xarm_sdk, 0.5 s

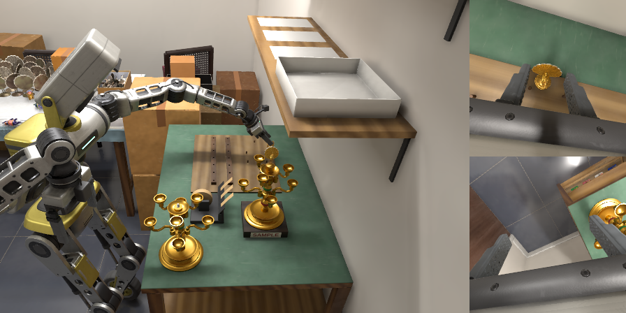R 280 -319 348, 0 0 -100, 0 100 0, 110. L 649 541 102, 63 21 -74, 31 -95 0, 48. Base. Camera 735 -818 966, -14 80 -58, 98 21 5
right.set_servo_cartesian([279.8, -319.3, 347.8, -180.0, 0.0, -180.0])
right.set_gripper_position(850)
left.set_servo_cartesian([648.7, 541.3, 102.4, -179.7, -41.9, 18.0])
left.set_gripper_position(372)
base.move(0.0, 0.0, 0.0)

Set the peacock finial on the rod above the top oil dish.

right.set_servo_cartesian([279.7, -319.3, 347.9, -180.0, 0.0, -180.0])
left.set_servo_cartesian([655.5, 541.9, 36.8, -179.8, -41.9, 21.9])
